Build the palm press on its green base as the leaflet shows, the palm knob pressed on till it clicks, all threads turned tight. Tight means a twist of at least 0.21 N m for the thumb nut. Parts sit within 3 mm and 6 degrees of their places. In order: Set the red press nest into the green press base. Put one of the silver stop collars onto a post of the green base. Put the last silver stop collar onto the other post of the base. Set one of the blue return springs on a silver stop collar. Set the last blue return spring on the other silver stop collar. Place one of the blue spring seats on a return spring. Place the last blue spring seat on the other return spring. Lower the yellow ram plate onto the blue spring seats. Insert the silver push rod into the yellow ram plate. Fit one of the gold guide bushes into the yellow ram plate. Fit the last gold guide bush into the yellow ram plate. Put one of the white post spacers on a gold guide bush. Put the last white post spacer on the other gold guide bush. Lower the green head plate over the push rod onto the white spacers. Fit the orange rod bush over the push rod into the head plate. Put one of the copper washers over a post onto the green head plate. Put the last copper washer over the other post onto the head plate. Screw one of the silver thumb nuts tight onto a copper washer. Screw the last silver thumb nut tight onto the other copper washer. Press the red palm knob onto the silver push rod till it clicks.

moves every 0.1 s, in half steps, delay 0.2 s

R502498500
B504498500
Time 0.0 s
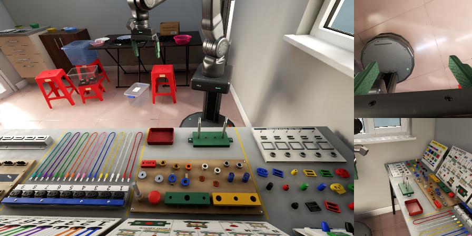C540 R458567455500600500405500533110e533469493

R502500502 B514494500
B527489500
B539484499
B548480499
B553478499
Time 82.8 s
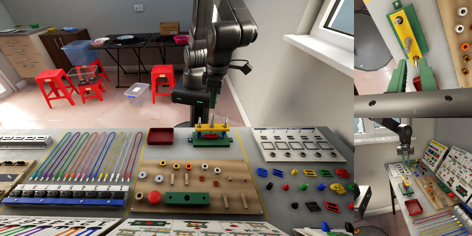C540 R528585370500600500464500407019e528470443

R456538461500536500515
R457542462500536500500
R459544464498534500500
R462546466498534502500
R462544466498536502500
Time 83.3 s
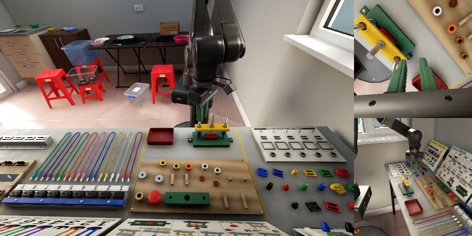C540 R516593359501600500435501424020e526475429

R462546466500536500500
R462546466500534500500
R462546467500534500500
R464546467498536500500
R464548467498536500500
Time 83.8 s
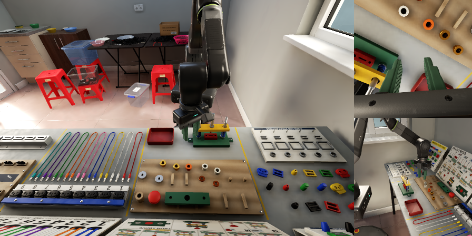C540 R505606348500600501414500449034e522483413

R464548467498534500500
R464548469498534500500
R469546472500532500500
R477540480500526500500
R488530490498520500500
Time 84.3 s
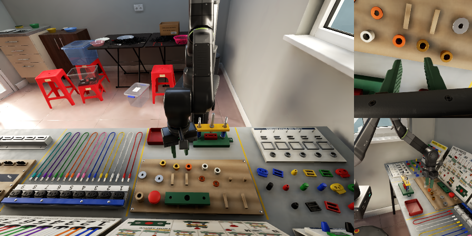C540 R496620339500600500402500480034e516494400

R495516497
hold
R500498502500500500500
R500498502
R500500502
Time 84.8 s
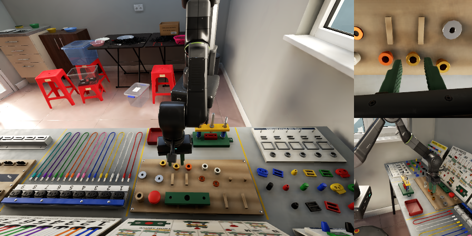C540 R492627336500600500400500495034e514499395

R500510502
R500520502
R500522502
R498518502
R498510502
hold
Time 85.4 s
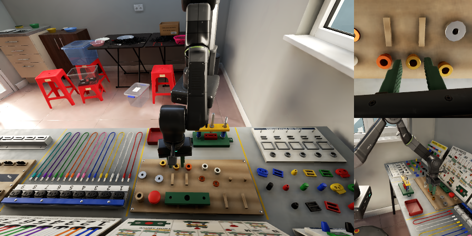C540 R492630336500600500400500495034e514501393

hold
R500498502500500500466
hold
hold
hold
hold
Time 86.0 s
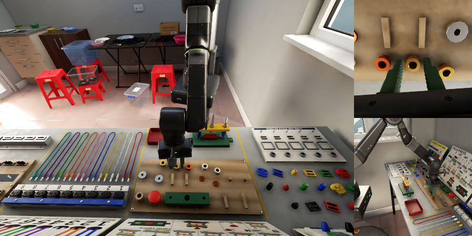C540 R492632336500600500400500495023e514502392

hold
R517472513
R534446525
R551432538
R561434546
R569436550
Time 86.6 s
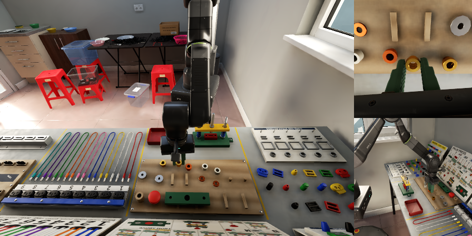C540 R496626338500600500400500495022e516497396

R571438550
R571438550
R571440552
R573444553
R573446553
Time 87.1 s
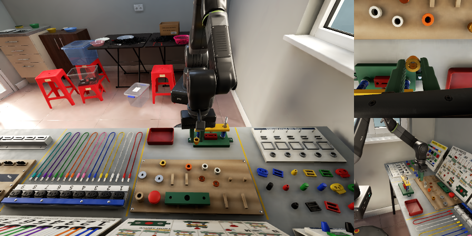C540 R514609351500600499400500495022e526483414

R575448553
R576456555
R573472553
R566490549
R544510531
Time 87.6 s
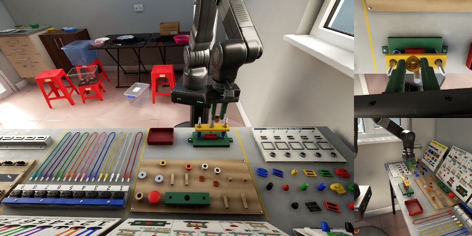C540 R534595365500600499400500495022e533473433

R520522516
R505518505
hold
hold
hold
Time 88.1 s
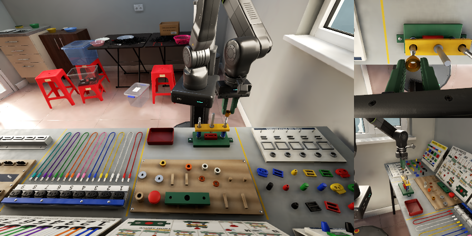C540 R545597373500600500400500495022e536473437

R498514500
R498530502
R500542502
R500546500
R498548500
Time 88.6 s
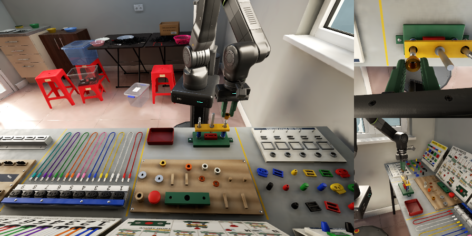C540 R545602373500600500400500495022e537474435

R498546502
R500538502
R498528502
R498514500
hold
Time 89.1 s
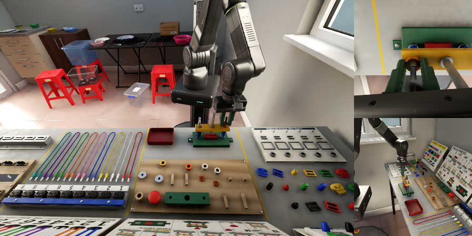C540 R545614373500600500400500495022e541478425

hold
R498500502500500500510
R498500502500500500509
hold
hold
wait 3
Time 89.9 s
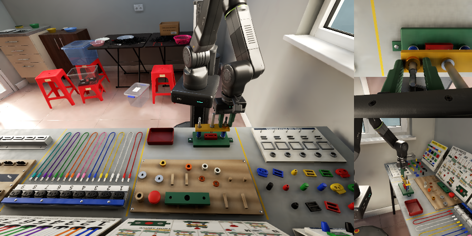C540 R545615373500600500400500495031e541479424

hold
R498464492
R495432479
R481428453
R466444430
R447470420
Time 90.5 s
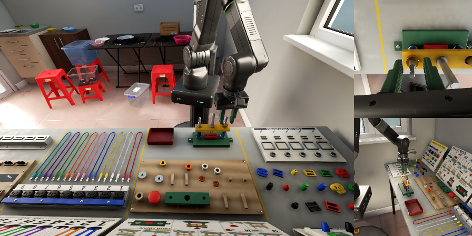C540 R544606369500600500400500495031e539477428

R432494423
R419512432
R411522442498500500503
R408530455
R406536464
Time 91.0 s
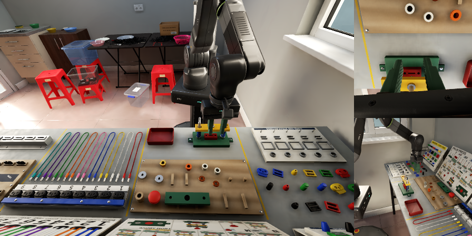C540 R527602349501600500400501495031e532480419

R404538472
R403542481500500502500
R403544489
R404546493
R407546498
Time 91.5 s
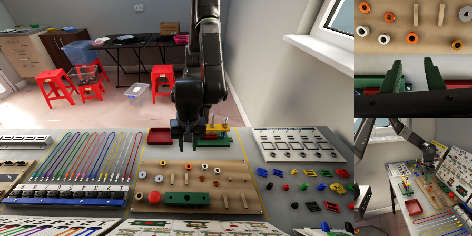C540 R501613340500600501400500495034e521489405

R416544502
R442540505
R466532503
R487518505
R497504503
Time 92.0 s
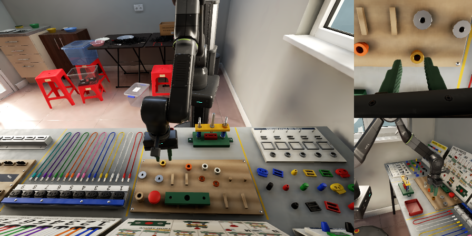C540 R480625340500600500400500495034e508498397

hold
hold
R500510502
R500520502
R500524502
R500518500
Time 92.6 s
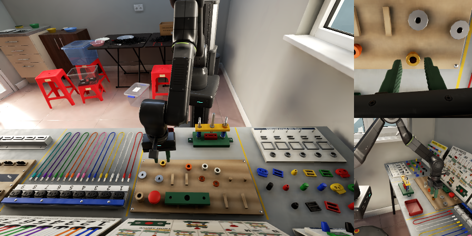C540 R479627340500600500400500495034e507500395

R500510502
hold
hold
R500498500500500500466
hold
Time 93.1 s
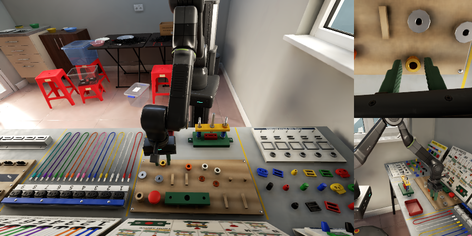C540 R479632340500600500400500495034e506502393

hold
hold
hold
hold
hold
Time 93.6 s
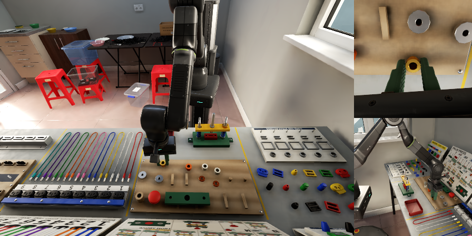C540 R479632340500600500400500495023e506502393

hold
R511470512
R524442523
R541426536
R551428546
R557432553
R561436554500500498500
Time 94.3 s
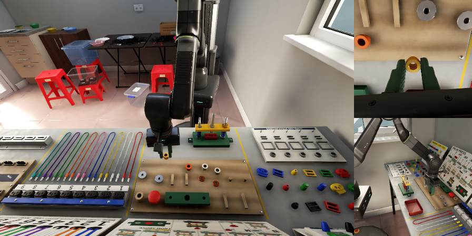C540 R484622344500600500400500495022e510494400

R561438554
R562440556
R566442557
R566448559
R564458559
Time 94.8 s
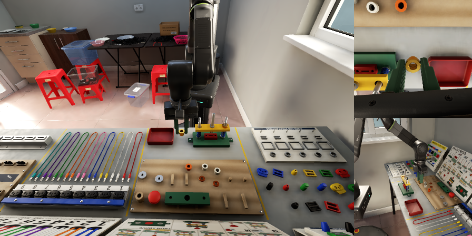C540 R500605358500600499400500495022e519479420

R559470554
R544492539
R526510523
R512512510
hold
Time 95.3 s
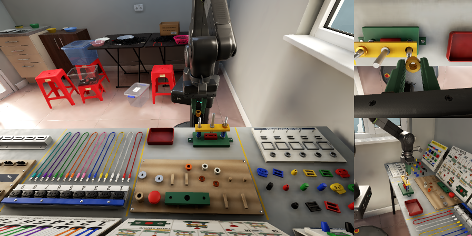C540 R516596372500600500400500495022e526472438

hold
R498500500
hold
hold
R500514500
R500530500
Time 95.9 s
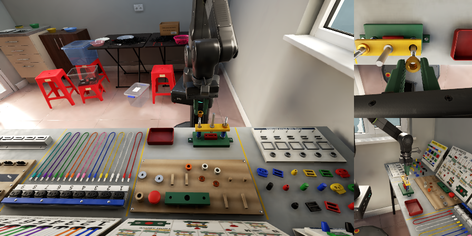C540 R518597373500600500400500495022e526472437

R498542500
R498546500
R500548502
R500546502
R500538502
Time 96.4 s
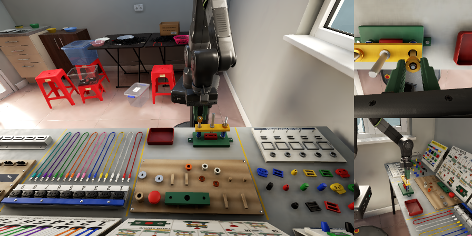C540 R518606373500600500400500495022e527474430

R500528502
R500514502
hold
hold
R500500502500500500510
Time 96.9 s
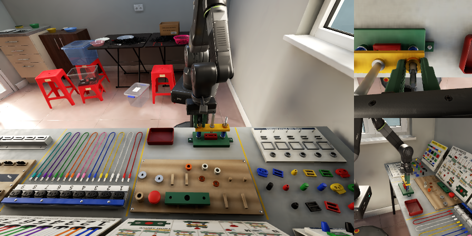C540 R518615373500600500400500495022e528478422

R500500502500500500508
hold
hold
hold
hold
hold
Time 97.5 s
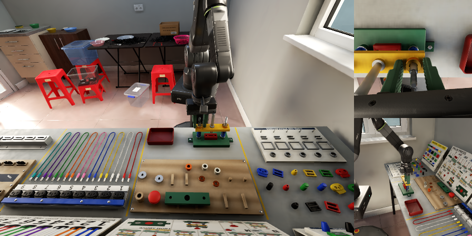C540 R518615373500600500400500495030e528478422

hold
R500486480
R503476456
R508486433
R514504417
R521518409
R525524410
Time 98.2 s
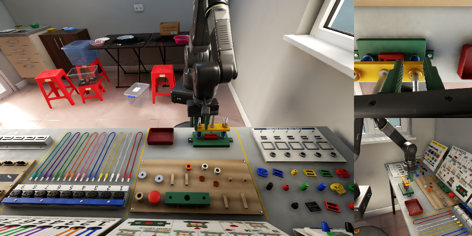C540 R519612365500600500400500495030e528480420

R528528416
R531532419
R531534428
R529536438
R521534458
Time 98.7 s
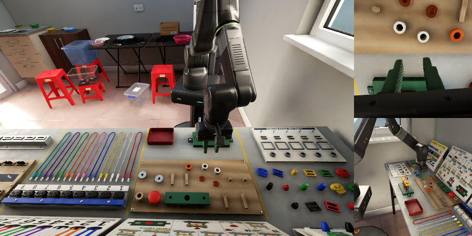C540 R526619341500600501400500495030e532492403

R512530479
R505516493
hold
hold
hold
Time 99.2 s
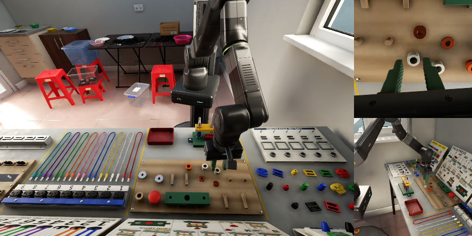C540 R531628330500600500400500495030e536501394

hold
hold
R499498504
hold
R498498502
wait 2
R497512503
R497526505
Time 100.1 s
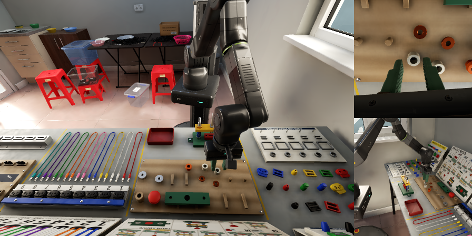C540 R531628330500600500400500495030e536501394

R499530504
R498526502
R498514502
hold
hold
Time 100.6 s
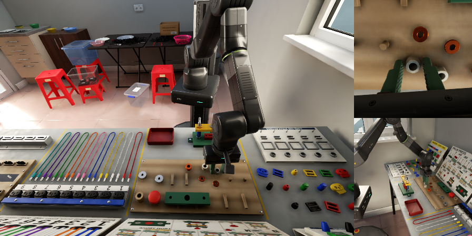C540 R530634331500600500400500495030e536504391

R500498502500500500469
hold
hold
hold
hold
hold
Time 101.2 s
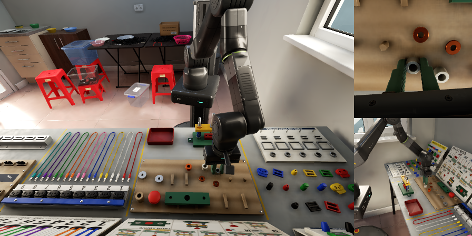C540 R531634331500600500400500495021e536505391

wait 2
R500468510
R504438520
R510422537
R516424552
R520426561
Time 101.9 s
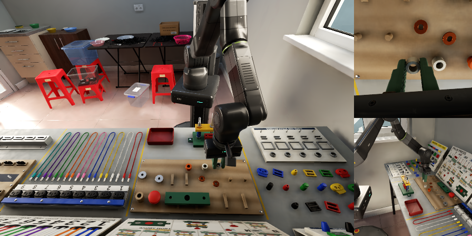C540 R531626333500600500400500495020e536500395

R523432567
R522436571
R523440575
R525444576
R526450578
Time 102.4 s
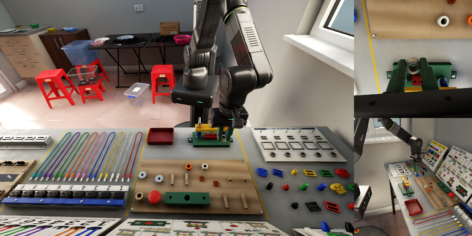C540 R537607351500600500400500495020e537484414

R526462578
R522476573
R516496552
R508514529
R503514512
